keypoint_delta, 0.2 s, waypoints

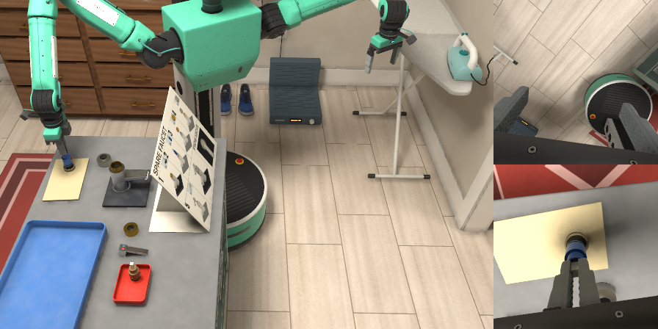R -619 1090 1165, 0 100 0, -6 0 100, 8. L 499 921 1451, 0 100 0, -87 0 -50, 110. Base. Camera 1187, 1 70 71, 100 -1 0

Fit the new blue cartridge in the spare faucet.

R551442478500501508501501492 L500500500 B500500500
